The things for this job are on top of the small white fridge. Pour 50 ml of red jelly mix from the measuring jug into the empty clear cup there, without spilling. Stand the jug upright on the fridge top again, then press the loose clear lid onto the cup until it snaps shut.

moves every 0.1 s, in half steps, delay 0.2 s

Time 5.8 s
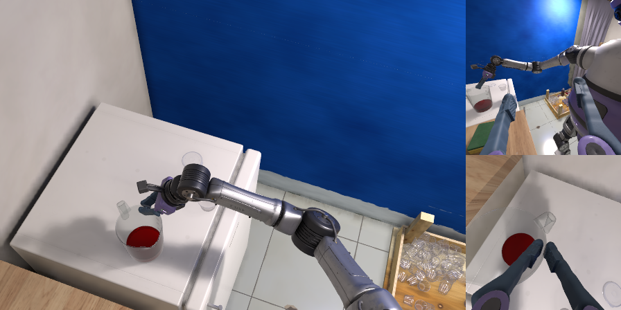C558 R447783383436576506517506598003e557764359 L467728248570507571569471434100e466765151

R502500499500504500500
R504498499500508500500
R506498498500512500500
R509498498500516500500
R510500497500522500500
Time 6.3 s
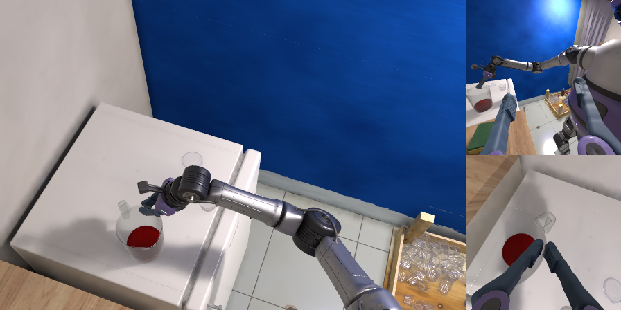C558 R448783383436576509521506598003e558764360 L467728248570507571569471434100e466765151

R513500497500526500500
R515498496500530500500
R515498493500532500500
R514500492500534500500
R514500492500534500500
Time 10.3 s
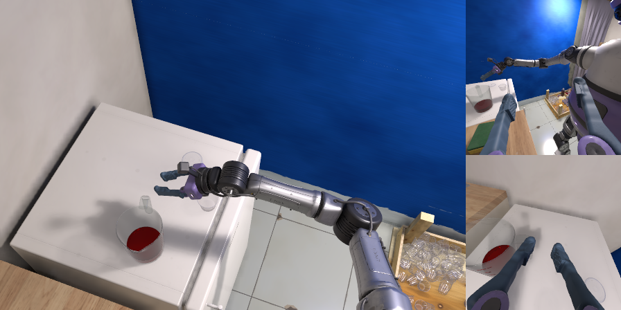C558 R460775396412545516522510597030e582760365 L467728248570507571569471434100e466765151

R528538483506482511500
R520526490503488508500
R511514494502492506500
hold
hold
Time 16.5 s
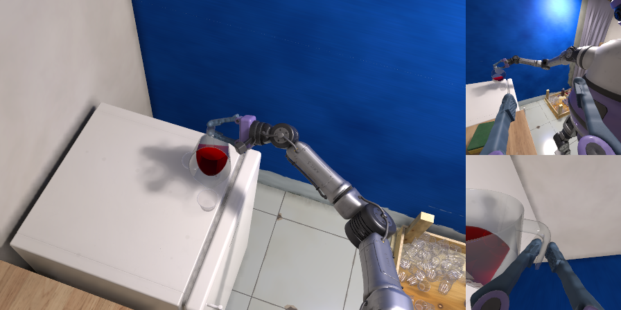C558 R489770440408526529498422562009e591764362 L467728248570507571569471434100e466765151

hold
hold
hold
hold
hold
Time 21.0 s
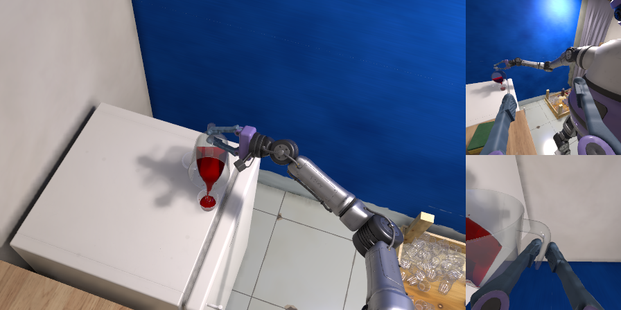C558 R489768433407516534499409540009e597769358 L467728248570507571569471434100e466765151

hold
R500496497502502499500
hold
R502498499503500500500
hold
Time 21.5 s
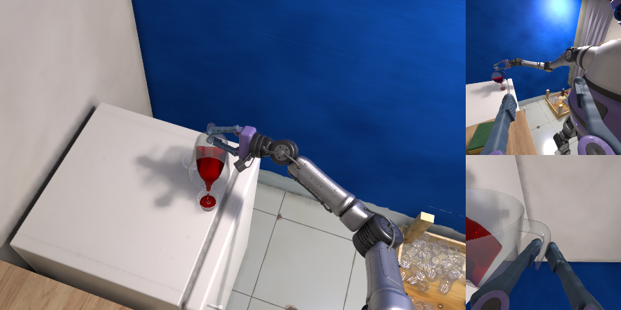C558 R489768433407516534499408540009e597769358 L467728248570507571569471434100e466765151

R499496498
hold
hold
hold
hold
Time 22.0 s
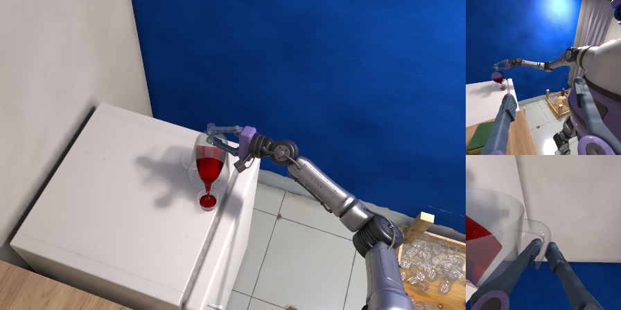C558 R489768433407515534499408539009e597770358 L467728248570507571569471434100e466765151

hold
R502498499
hold
hold
hold
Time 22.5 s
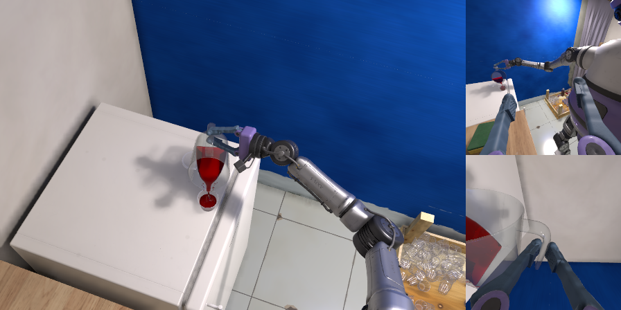C558 R489768433407515534499408539009e597770358 L467728248570507571569471434100e466765151

R500502503497500500500
R500506510491500502500
R502510519483500501500
R500512523476500501500
R494496518473500501500
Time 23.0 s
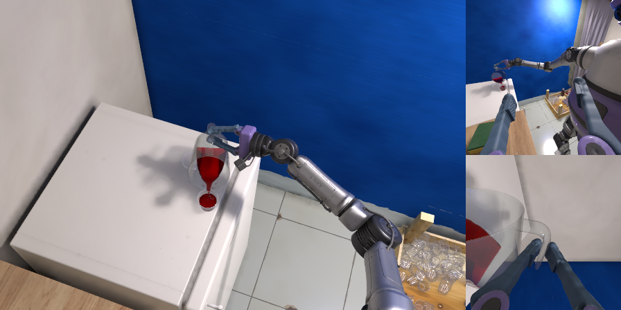C558 R489769434407516533500410543009e596770358 L467728248570507571569471434100e466765151

R484480505468500502500
R470468478466500502500
R456464453464500500500
R447470442466500499500e495464517
R449482441466500502500e490478510
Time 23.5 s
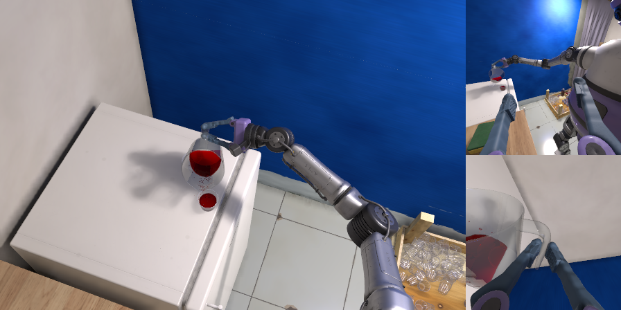C558 R484765434407524527500427568009e592763363 L467728248570507571569471434100e466765151

R449494441464500503500
R447506442463500501500
R447512442463500501500
R449518441464500503500
R449522441464500503500
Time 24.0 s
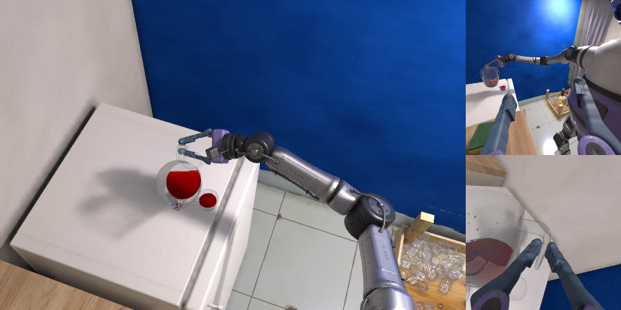C558 R469764418407532518501453588009e589756366 L467728248570507571569471434100e466765151

R449522441463500501500
R449522441464500500500
R449522441466500502500
R450528443464500503500
R455538449466500502500
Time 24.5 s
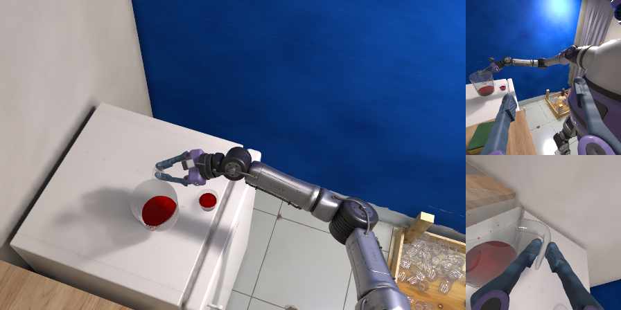C558 R455770402406534507501484599009e580760365 L467728248570507571569471434100e466765151

R470552465477500500500
R484560482488500501500
R495560494
R500552497497500500500
R502542499
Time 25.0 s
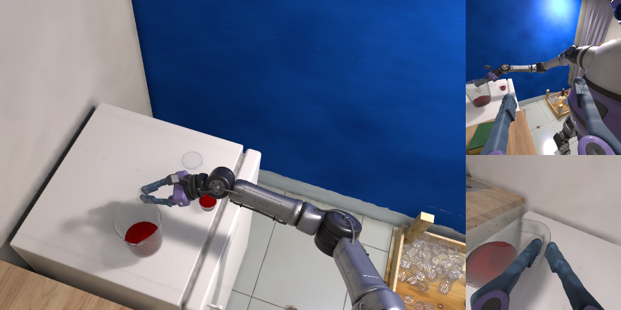C558 R446784392406534500502505600009e572768360 L467728248570507571569471434100e466765151

R500532500
R501522502
R502514499496500501500
hold
hold
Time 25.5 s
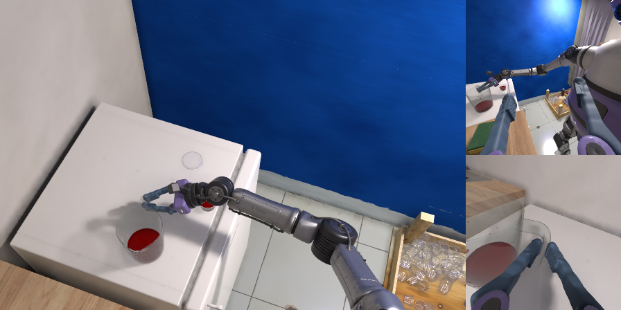C558 R446793392406534500502505600009e570773357 L467728248570507571569471434100e466765151

hold
hold
hold
hold
R500500500
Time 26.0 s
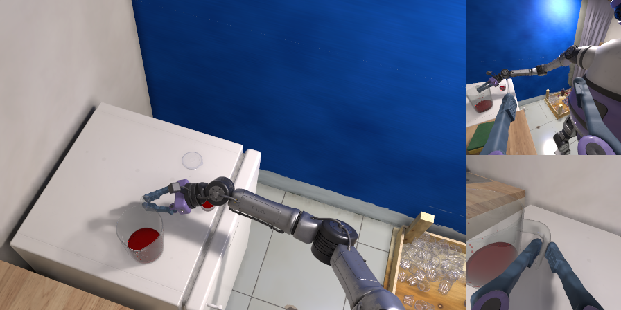C558 R446793392406534499502506600009e570773357 L467728248570507571569471434100e466765151

hold
hold
hold
hold
hold
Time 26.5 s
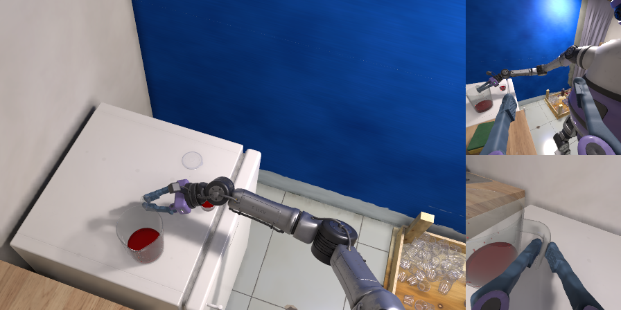C558 R446793392406534499502507600009e570773357 L467728248570507571569471434100e466765151

hold
hold
hold
R500500500500500500521
hold
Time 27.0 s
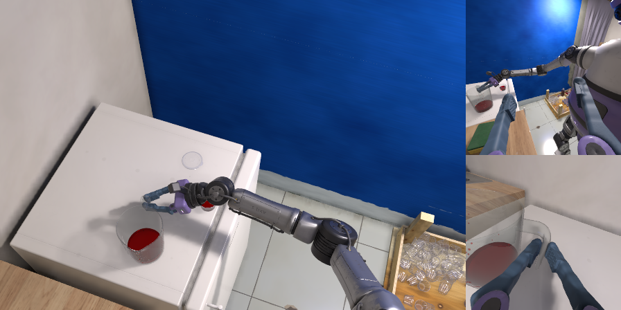C558 R446793392406534499502507600009e570773357 L467728248570507571569471434100e466765151

hold
hold
hold
hold
R503498500
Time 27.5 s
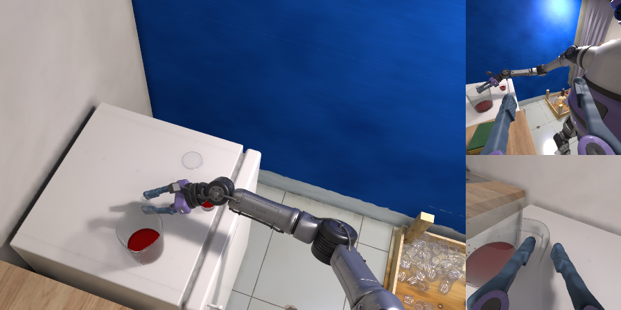C558 R446793392406534499502507600030e570773357 L467728248570507571569471434100e466765151

R510496500
R523492500
R541484501
R556476507500502497500
R570476521499508493500
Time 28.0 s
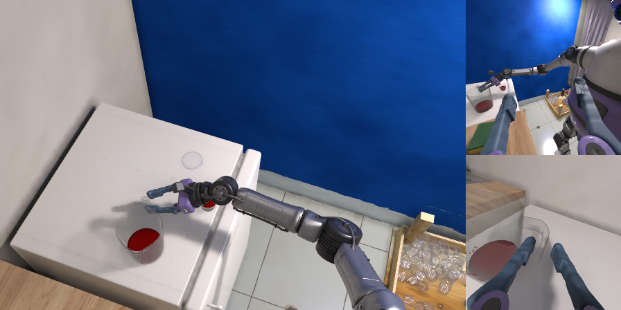C558 R450792392406534499502507600030e573773358 L467728248570507571569471434100e466765151

R570484537496514488500
R548502551495520484500
R528516562495524481500
R522522567494526479500
R523524568495528478500 L500500500
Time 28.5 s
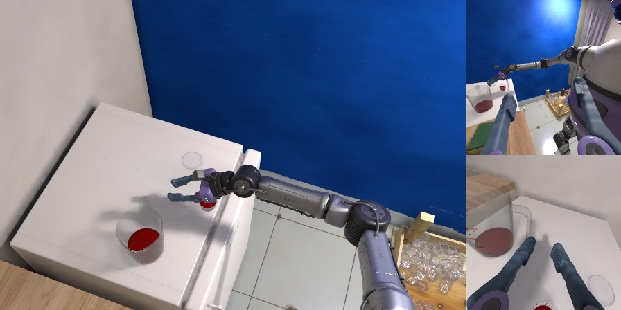C558 R465789401411544510515508599030e588761364 L467728248570507571569471434100e466765151

R523522568495528478500
R521522565494526479500
R522522564494526479500
R522524564495528478500
R522522564495528478500
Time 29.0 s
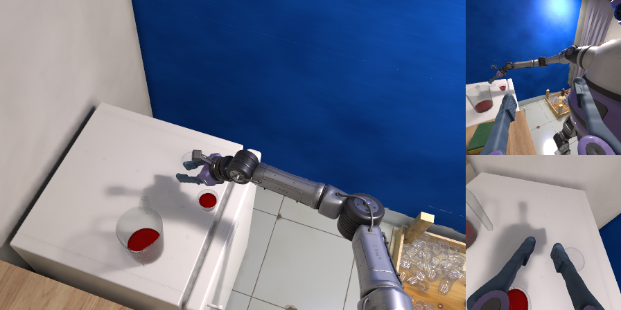C558 R471795420426561528541508591030e583757366 L467728248570507571569471434100e466765151

R521520559494526479500
R520516551496522482500
R515514542497518487500
R509510528498512491500
R505506516499506493500
